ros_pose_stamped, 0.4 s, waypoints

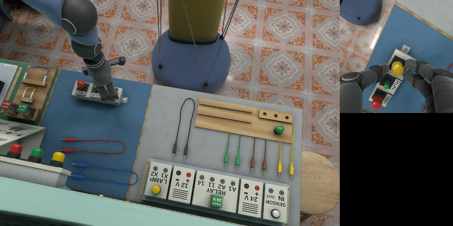R 613 -295 83, 0 0 -100, 95 33 0, 32, tips 0 -27 176, 15 28 178, -15 26 178. Base. Camera 1008 -26 949, -34 -5 -94, -9 100 -2
pose: {position: {x: 0.6135, y: -0.2948, z: 0.0829}, orientation: {x: -0.580, y: -0.815, z: 0.000, w: 0.001}}
gripper: {position: 0.0317}
thumb: {thumb_x: 0.0000, thumb_y: -0.0271, thumb_z: 0.1765}
index: {index_x: 0.0152, index_y: 0.0283, index_z: 0.1779}
middle: {middle_x: -0.0152, middle_y: 0.0259, middle_z: 0.1782}
base: {forward: 0.0000, left: 0.0000, turn_left: 0.000}

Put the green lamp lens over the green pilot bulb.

pose: {position: {x: 0.6147, y: -0.2930, z: 0.0922}, orientation: {x: -0.576, y: -0.817, z: -0.003, w: -0.002}}
gripper: {position: 0.0301}
thumb: {thumb_x: 0.0000, thumb_y: -0.0278, thumb_z: 0.1765}
index: {index_x: 0.0152, index_y: 0.0260, index_z: 0.1776}
middle: {middle_x: -0.0152, middle_y: 0.0254, middle_z: 0.1786}
base: {forward: 0.0000, left: 0.0001, turn_left: 0.000}
